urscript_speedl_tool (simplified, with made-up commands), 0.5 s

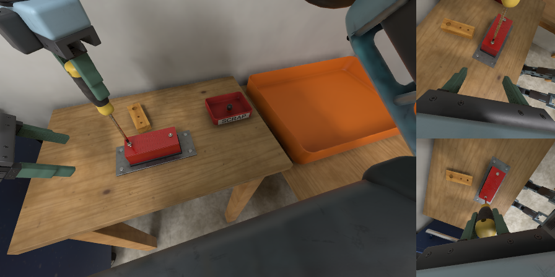R -191 175 232, 1 100 1, 84 -1 -55, 31. L -291 291 174, 48 82 31, 54 0 -84, 80. Base. Camera 399, 0 81 59, 100 0 0

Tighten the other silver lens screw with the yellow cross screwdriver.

right: speedl(in_tool([0.002, 0.003, -0.002, 0.05, 0.01, -2.03]), a=5)
right: rq_move(255)
left: speedl(in_tool([0.000, 0.000, 0.000, 0.00, 0.00, 0.00]), a=5)
left: rq_move(70)
set_base([0.000, 0.000, 0.000])
